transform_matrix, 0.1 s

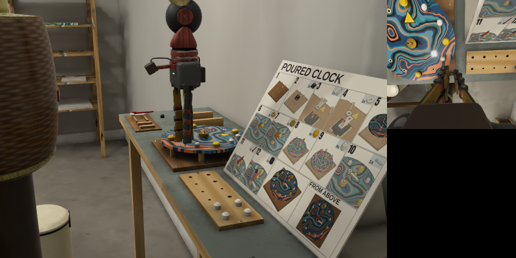R 488 -125 89, 0 -1 -100, -1 -100 1, 12. Base. Camera 200 -1029 369, 31 91 -27, 95 -32 -1
matrix: 1.000 -0.011 0.000 0.488 -0.011 -1.000 -0.008 -0.125 0.000 0.008 -1.000 0.089; gripper: 0.012
base: 0.000 0.000 0.000

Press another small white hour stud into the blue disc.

matrix: 1.000 -0.012 0.000 0.492 -0.012 -1.000 0.002 -0.086 0.000 -0.002 -1.000 0.093; gripper: 0.000
